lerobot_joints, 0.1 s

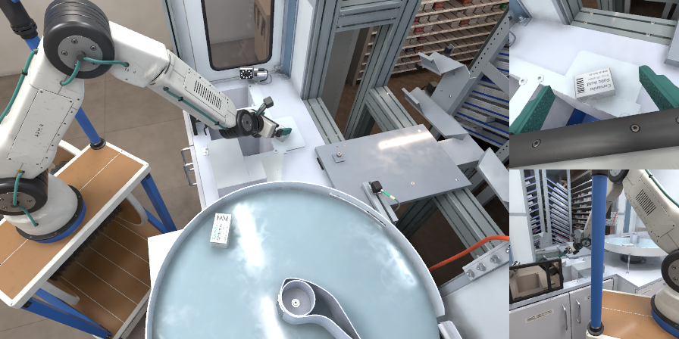R joints -50 36 108 124 27 36, 639 586 105, 17 80 -58, 98 -20 1, 110. Camera 963 -107 884, -30 51 -81, 87 50 0
{"j1.pos": -50.2, "j2.pos": 36.3, "j3.pos": 108.3, "j4.pos": 123.7, "j5.pos": 26.9, "j6.pos": 35.5, "grip.pos": 100}

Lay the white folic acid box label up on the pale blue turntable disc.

{"j1.pos": -50.5, "j2.pos": 37.0, "j3.pos": 107.7, "j4.pos": 123.7, "j5.pos": 26.5, "j6.pos": 35.7, "grip.pos": 100}
